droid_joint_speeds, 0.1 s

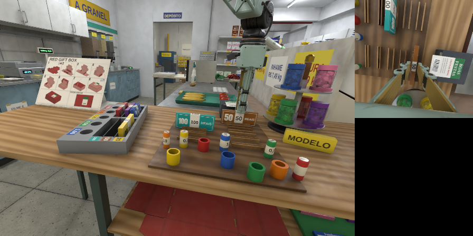R joints 36 64 43 0 73 54, 897 -624 93, 0 0 -100, 100 0 0, 26. Torso joints 149. Camera 189 -479 275, 92 17 -34, 20 -98 4

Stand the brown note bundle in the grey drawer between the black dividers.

[-0.01, 0.02, -0.01, 0.00, -0.02, 0.01, 0.85, 0.000]
